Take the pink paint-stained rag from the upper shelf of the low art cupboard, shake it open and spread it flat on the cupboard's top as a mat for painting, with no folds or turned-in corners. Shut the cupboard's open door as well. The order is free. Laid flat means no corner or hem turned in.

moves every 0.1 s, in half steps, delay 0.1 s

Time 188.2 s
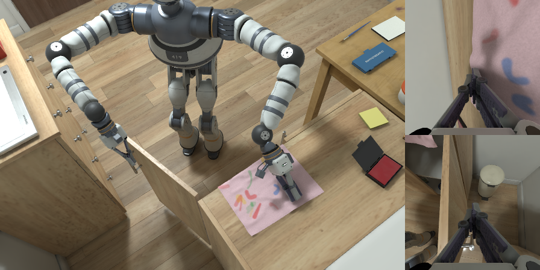C557 R405764393539582458428500431000e346696470 L551758351545559433468581549000e552696446

L500510500
L500510500
L500510500
L500500500
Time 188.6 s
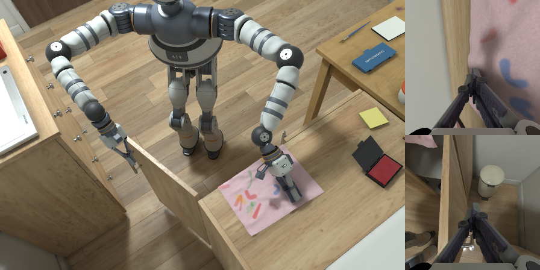C557 R405764393539582458428499431000e346696470 L552759351545559433467581549000e551697445

hold
hold
hold
hold
hold
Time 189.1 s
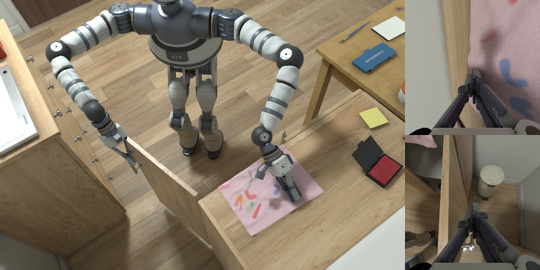C557 R405764393539582458427500431000e346696470 L552759351545559433467581549000e551697445

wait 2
L502502499
L509504495
L522504489
L532504483
L539504479
L543504478
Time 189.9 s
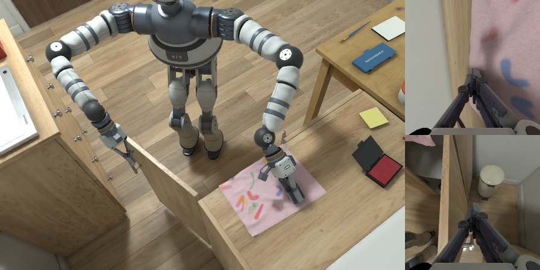C557 R405764393539582458427500431000e346696470 L555759349545559433467581549000e551698445

L545504477
L545504477
L545504477
L545504477
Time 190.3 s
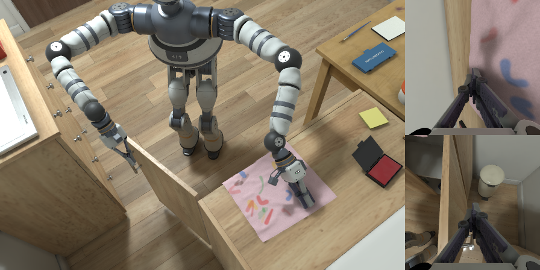C557 R405764393539582458427500431000e346696470 L562759345545559433467581549000e550699444

L545504477
L545504477
L543504478
L545504477
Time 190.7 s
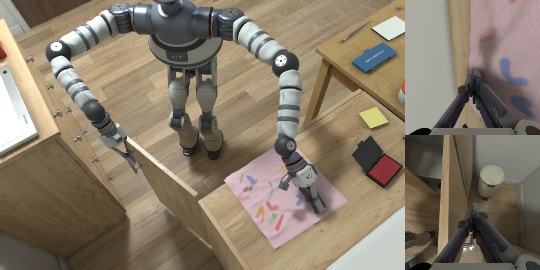C557 R405764393539582458427500431000e346696470 L571759340545559433467581549000e547702442

L543504476500502500500
L541504476
L534502481
L524504488
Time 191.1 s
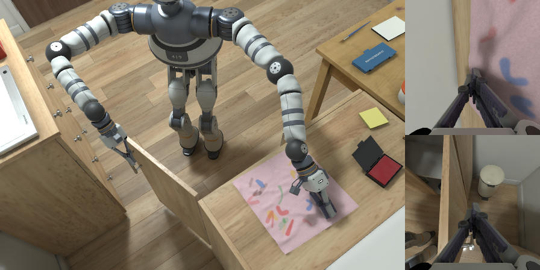C557 R405764393539582458427500431000e346696470 L579759336545559433467581549000e541707438

L513504494
hold
hold
hold
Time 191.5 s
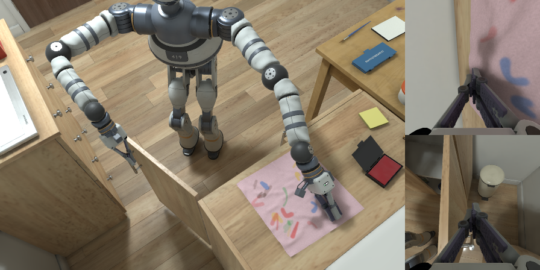C557 R405764393539582458427500431000e346696470 L581759335545559433468581549000e540709437

R515500514500498500500 L500490500
R531502532499496498500 L500476500
R554500556499494498500 L499456504499498503500
R568500573497492497500 L498442513499498504510
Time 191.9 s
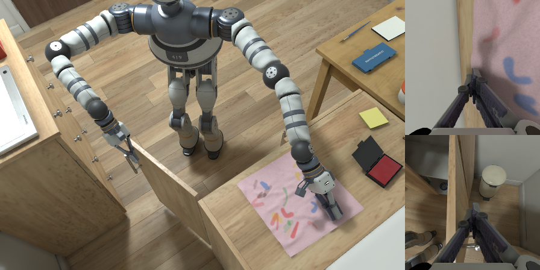C557 R409764397540582459428500430000e346696471 L581757335545559433468581549000e540707438

R582500583497490497500 L491440539499498511509
R591502586499490496500 L486444566499498517516
R597502578499490496500 L480452588497496522500
R598502569499490496500 L474454597497496524514
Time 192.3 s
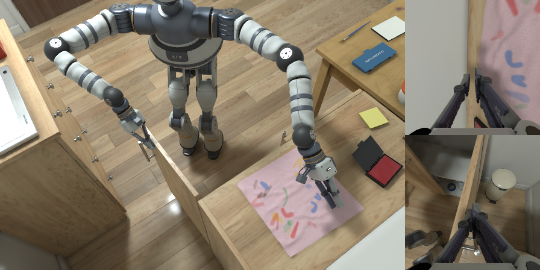C557 R424764411544580459432499426000e347692470 L579746343542561433461579548010e551696445

R605500558498490494500e539524464 L473458599498496526500
R609500551498490494500 L475458598498496528519
R614500539496492493500 L475458598498496528500
R617500529492494490500 L475456598498496526507
